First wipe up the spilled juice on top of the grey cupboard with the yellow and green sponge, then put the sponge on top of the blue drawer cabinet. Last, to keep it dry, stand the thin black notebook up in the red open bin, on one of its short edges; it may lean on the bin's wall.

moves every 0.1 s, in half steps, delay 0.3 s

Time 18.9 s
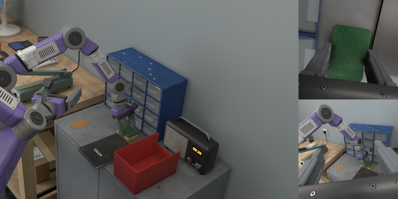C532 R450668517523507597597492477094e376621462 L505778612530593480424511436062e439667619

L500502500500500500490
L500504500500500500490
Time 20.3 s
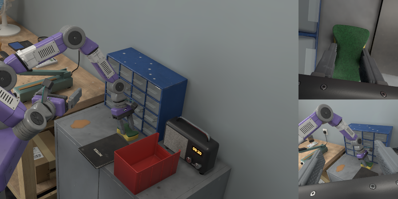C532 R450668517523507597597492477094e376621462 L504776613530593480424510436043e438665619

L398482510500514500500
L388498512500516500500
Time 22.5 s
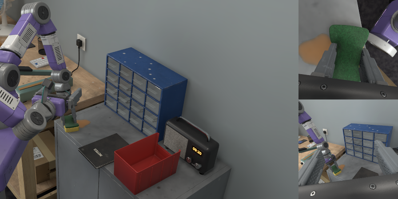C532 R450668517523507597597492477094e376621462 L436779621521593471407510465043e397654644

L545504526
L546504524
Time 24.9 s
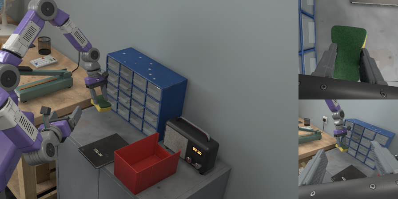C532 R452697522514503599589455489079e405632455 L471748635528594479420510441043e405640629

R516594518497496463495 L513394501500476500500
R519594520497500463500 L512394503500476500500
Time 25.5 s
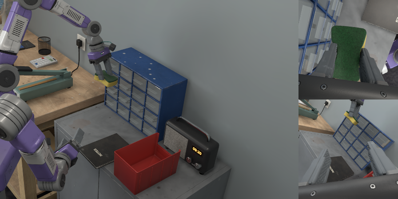C532 R456727527513501599564423493066e429657450 L475713636533594487439511421043e394627616

R520592538492508465496 L562442556498470499500
R517592543492508465500 L573472570500472500500
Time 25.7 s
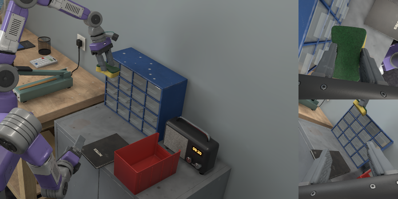C532 R459737530514501599553415493061e435667449 L478703638534594491448511415043e393626614

R513592548492508465496 L580494575500474500500
R507592552492508465500 L580508575500476500500
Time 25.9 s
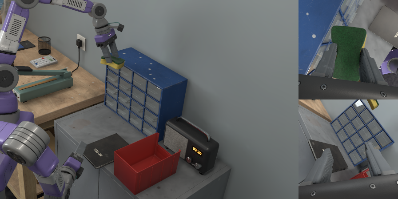C532 R461747534517501599541409494057e439677450 L485696643535593494458510410043e397628616

R501588554494506466500e519598531 L575514571500480500500
R496580551495504469500e514588535 L558526556501484498500
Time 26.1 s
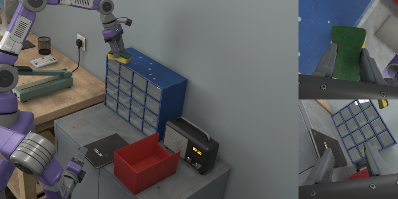C532 R462757539520501598529404495053e442688452 L493695651535594497467510406043e406633619

R491572547493504472497 L540536541503490499500
R491550533496502480500 L524534524
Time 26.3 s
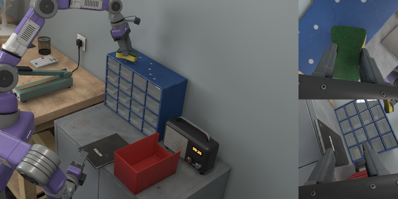C532 R463766545522500598516401497053e444699455 L501696659535594500474510404043e415641622

R495530520497502488500 L514524513
R498514510 L506516507
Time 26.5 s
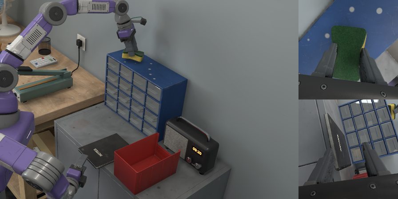C532 R462774550523500597506400499050e445708458 L506700663535594502478510403043e421647624

hold
hold
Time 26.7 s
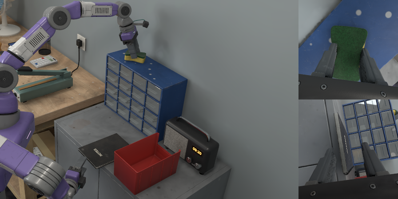C532 R461778552524500597500400499050e445712460 L507702664535594502478510403043e423650624

hold
R504506511 L502506501500500500540
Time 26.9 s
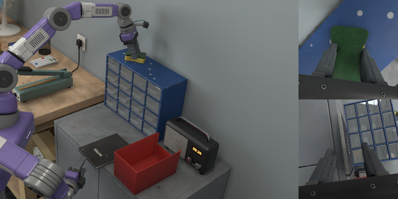C532 R461778553524500597500400500050e445713460 L507703665535593502478511403043e423650625

R508512526500500500494 L502506501500500500540
R511514547 L502508501500500500540
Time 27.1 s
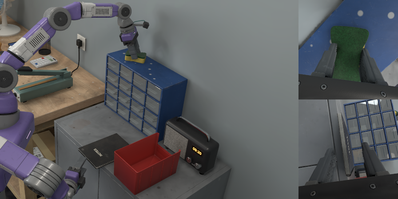C532 R461778553524500597500400500050e445713460 L507703665535593502478511403043e423650625

R513514557500500500490 L501508503500500500540
R514510551 L501506503500500500534
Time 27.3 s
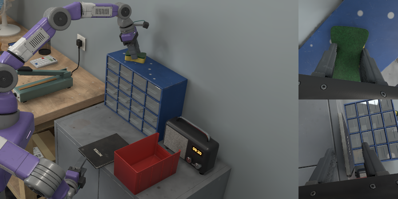C532 R462779555524500597500400500050e446714462 L507703665536593503478511403043e423650625

R510504536
R505500518
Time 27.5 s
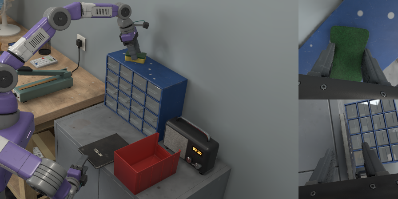C532 R463781561524500597500400500050e446717466 L508703665536593503479511403064e423650625

hold
hold
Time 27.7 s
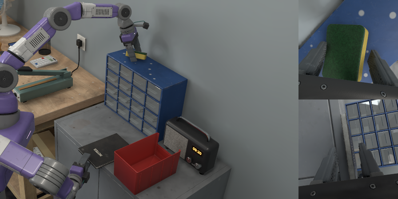C532 R464781566524500597500400500040e447718469 L508704665536593503479511403084e423650625

R500500500500500500460
hold
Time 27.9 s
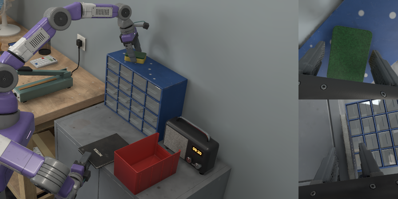C532 R465781566524500597500400500040e447718469 L508704665536593503479511403084e423650625

hold
hold
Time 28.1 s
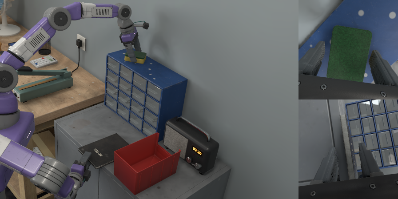C532 R465781566524500597500400500026e447718469 L508704665536593503479511403084e423650625

hold
hold
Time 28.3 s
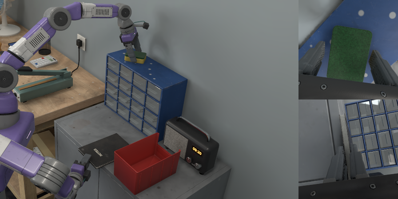C532 R465781566524500597500400500013e447718469 L508704665536593503479511403084e423650625

R500490500 L495490497
R500472500496498503500 L487478494
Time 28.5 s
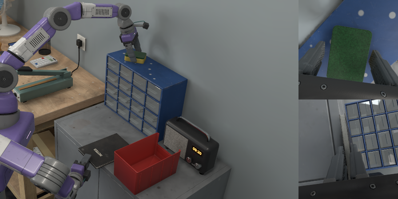C532 R465781566524500597500400500013e447718469 L508704665536593503479511403084e423650625

R506442501496496505500 L475458488
R510418502497494507500 L460444481
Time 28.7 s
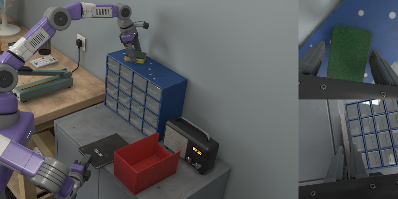C532 R465781566524500597500400500012e447718469 L507703665536593503479511403084e422649624

R515402505493492510500 L443444467e434438485
R519394507489494515500 L431458450
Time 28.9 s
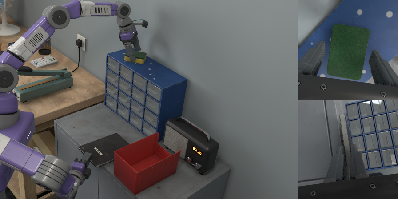C532 R465776566523504597503400503012e448711468 L505699664536593503479511403084e420646624

R522392510487496518500 L423472438
R522394510486500520500 L423482433
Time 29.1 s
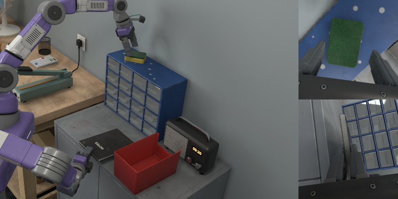C532 R467766567520508598508401507012e449700467 L499693661536593503479511403084e413640622

R523394513485504522500 L428488437
R524396515485510522500 L437490446
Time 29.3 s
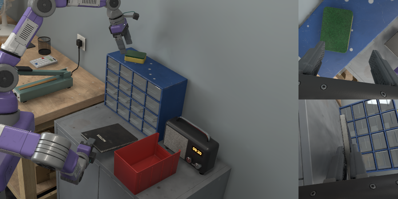C532 R469755568518516597516402513012e449685467 L491690654536593503479511403084e404632618

R525400518485514524500 L454492461
R527406517485518524500 L473496477
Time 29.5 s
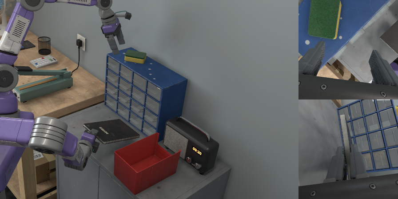C532 R471744569517524596525405519012e446671468 L483688647536593503479511403084e395626614

R527412517487520523500 L490500489
R528420515488524521500 L497500496
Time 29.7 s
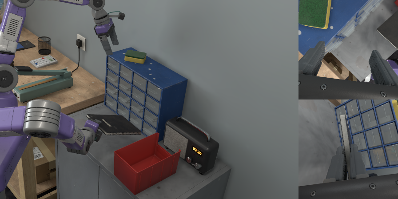C532 R474733571519532593535409524012e441659470 L478687643536593503479511403084e389624611

R529428514489526519500
R530434512492528518500
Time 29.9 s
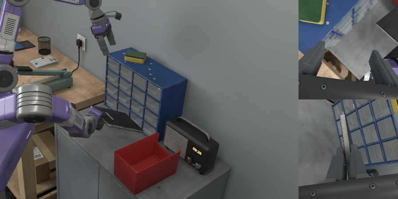C532 R477724572523540589545415527012e436650472 L477687642536593503479511403084e387623610

R532440508493530519500
R532446506494530517500
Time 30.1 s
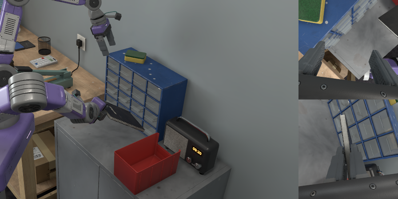C532 R479716574528547584554420527012e431644474 L477687642536593503479511403084e387623610

R537452502495532515500
R535456501499534513500
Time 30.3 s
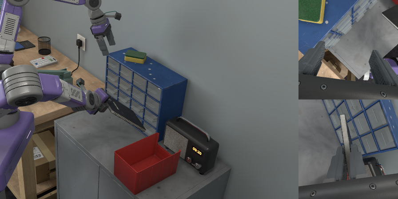C532 R482710575533552579563426523012e429642474 L476687642536593503479511403084e387623610

R536462499499534511500
R535464496498536508500
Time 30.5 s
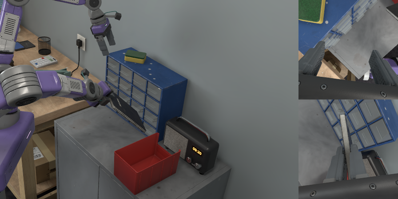C532 R486706575539557573570431517012e429641474 L477687642536593503479511403084e387623610

R537474491498536508500
R537476491499536506500 L501500498
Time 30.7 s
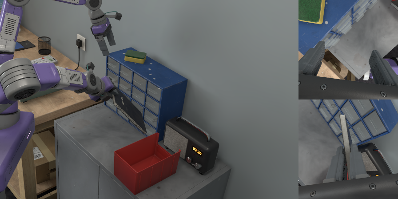C532 R489702576545559567575434508012e425637479 L477687642536593503479511403084e388623610

R539484487500538504500e488486539
R536486488499538502500e491490538
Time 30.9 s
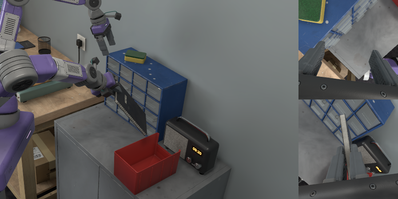C532 R493699575551562560578437498012e423634484 L477687642536593503479511403084e388623610

R535494487499538502500e495496540
R535498487499538502500e499500539
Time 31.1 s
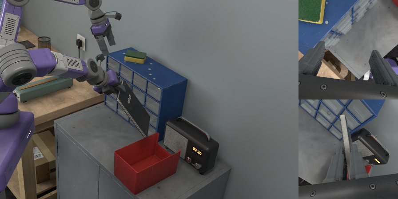C532 R497698573557563552579440487012e422632488 L477687642536593503479511403084e388623610

R533504487499536502500e504504539
R531506486501536503500
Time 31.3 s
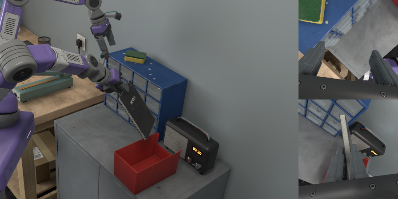C532 R501697572563565543577441476012e421632492 L477687642536593503479511403084e388623610

R530508488503538504500
R527508489503538504500
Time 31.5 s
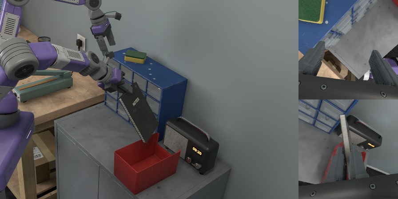C532 R504698571568566534574442466012e422632496 L477687642536593503479511403084e388623610

R521510492505536504500
R519510493507534503500
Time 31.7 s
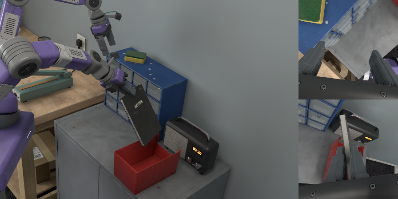C532 R508699569570567524569443455012e423634500 L477687642536593503479511403084e388623610

R513506495507526503500
R508502497505516503500
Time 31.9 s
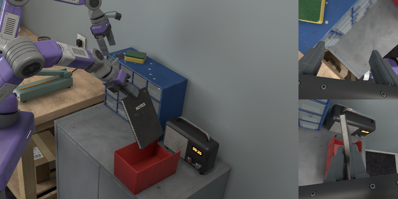C532 R510700568572568516564446445012e424636503 L477687642536593503479511403084e388623610

R504500497502508501500
hold
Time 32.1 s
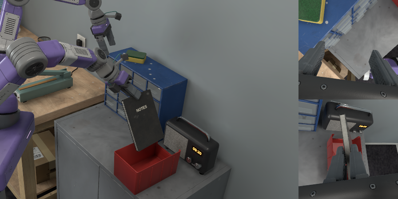C532 R512701568572569510558449437012e425637506 L477687642536593503479511403084e388623610

R498498499
hold
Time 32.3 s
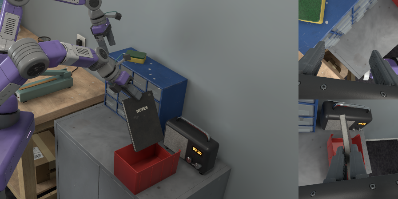C532 R512701568571569509556450434012e426638507 L477687642536593503479511403084e388623610

R500500500
R501508498502500501500
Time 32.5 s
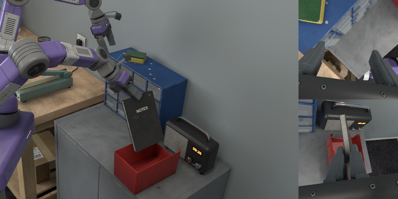C532 R512701568572569508556450434012e426638507 L477687642536593503479511403084e388623610

R503520495505500503500
R504540491510500507500
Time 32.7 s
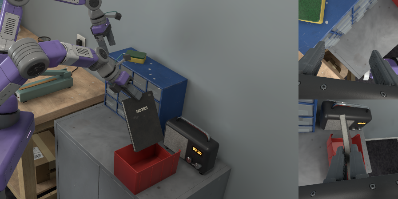C532 R512702568572569508556450434012e426638507 L477687642536593503479511403084e388623610

R507558490514500513500
R508570488515500516500
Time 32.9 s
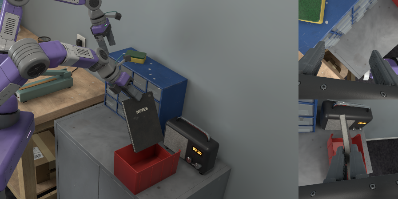C532 R512704567571570510557452433012e426638506 L477687642536593502479511403084e388623610

R507574490516500514500
R505572494515500511500
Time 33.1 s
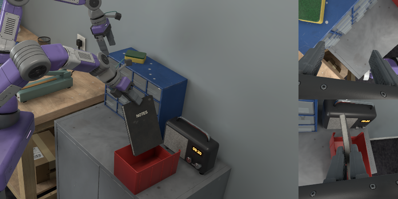C532 R513710566567573514559458431012e429640504 L477687642536593502479511403084e388623610

R503566495513500510500
R503556493509500509500
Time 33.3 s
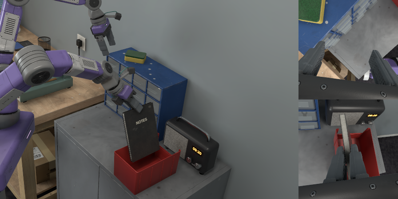C532 R514718565563575519561466429012e432643503 L477687642536593503479511403084e388623610

R503544495507500508500
R502530496505500504500
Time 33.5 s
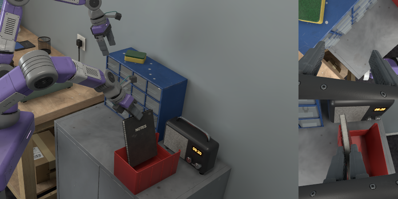C532 R515725564560577523563472427012e435646502 L477687642536593502479511403084e388623610

R501518498
R501508498502500501500
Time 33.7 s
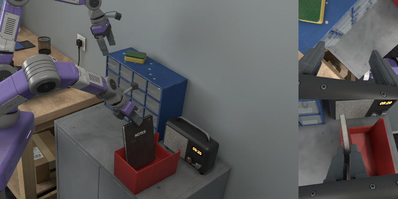C532 R515731564558578525563477426012e437649501 L477687642536593503479511403084e388623610

hold
hold
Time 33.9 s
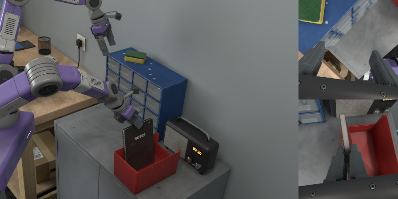C532 R515733564557578526564478426013e438650501 L477687642536593503479511403084e388623610

hold
R500504500502500501529
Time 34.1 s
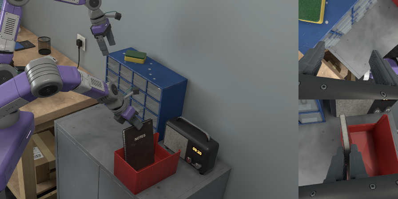C532 R515733564557578526564478426012e438650500 L476687642536593503479511403084e388623610

hold
hold
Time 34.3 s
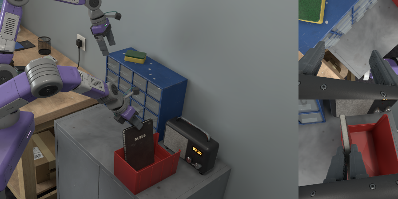C532 R515733563557578526564478426012e438650500 L477687642536593503479511403084e388623610

hold
hold
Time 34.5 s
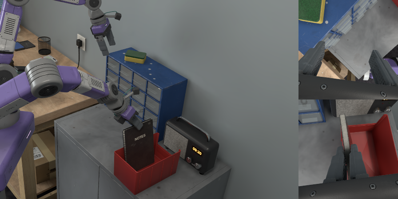C532 R515733564557578526564479426016e438650500 L476687642536593502479511403084e388623610

hold
R496494498
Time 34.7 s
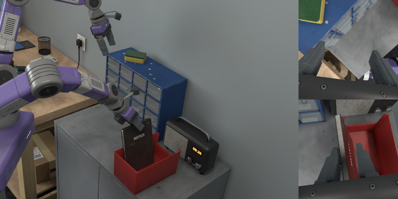C532 R515733563556578526564479426042e438650500 L477687642536593503479511403084e388623610

R490482498
R478460494
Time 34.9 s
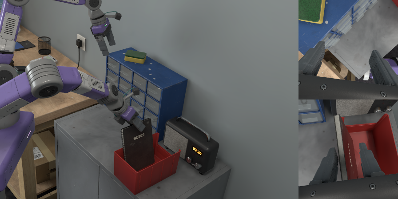C532 R515733563556578527564479426041e438650500 L477687642536593503479511403084e388623610

R464438488
R445428476
